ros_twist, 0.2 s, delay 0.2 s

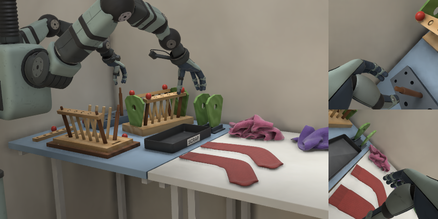R 504 -357 252, -1 0 -100, 100 0 -1, 81, tips 13 -10 103, 18 89 104, 3 90 105, -11 90 102. L 717 284 196, -1 0 -100, -97 -24 1, 41, tips 13 -12 104, 20 -66 106, 6 -66 105, -8 -34 55. Base. Camera -658 -1449 531, 67 71 -21, 72 -70 -4

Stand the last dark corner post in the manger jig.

right_twist: {linear: {x: 0.000, y: 0.000, z: 0.000}, angular: {x: 0.00, y: 0.00, z: 0.00}}
right_gripper: {position: 0.081}
right_thumb: {thumb_x: 0.000, thumb_y: 0.000, thumb_z: 0.000}
right_index: {index_x: 0.000, index_y: 0.000, index_z: 0.000}
right_middle: {middle_x: 0.000, middle_y: 0.000, middle_z: 0.000}
right_ring: {ring_x: 0.000, ring_y: 0.000, ring_z: 0.000}
left_twist: {linear: {x: 0.000, y: 0.000, z: 0.000}, angular: {x: 0.00, y: 0.00, z: 0.00}}
left_gripper: {position: 0.041}
left_thumb: {thumb_x: 0.000, thumb_y: 0.000, thumb_z: 0.000}
left_index: {index_x: 0.000, index_y: 0.000, index_z: 0.000}
left_middle: {middle_x: 0.000, middle_y: 0.000, middle_z: 0.000}
left_ring: {ring_x: 0.000, ring_y: 0.000, ring_z: 0.000}
cmd_vel: {linear: {x: 0.000, y: 0.000}, angular: {z: 0.00}}
